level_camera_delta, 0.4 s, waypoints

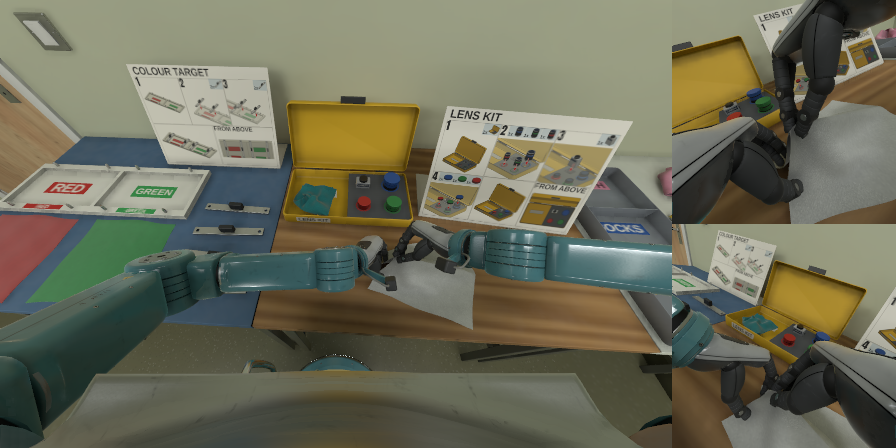R 147 460 235, -41 91 -8, -12 3 99, 0, tips 15 39 125, 21 52 126, 4 52 124. L 115 522 235, 41 91 -10, -23 0 -97, 31, tips 15 -24 124, 21 -70 126, 4 -71 125. Base. Head 0 55. Camera 556, 0 82 57, 100 0 0

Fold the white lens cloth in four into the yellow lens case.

R501487499498498510500t502511497i499492497m500499500 L500500500500500500486t501491498i500508498m500505499 B500500500 E500500
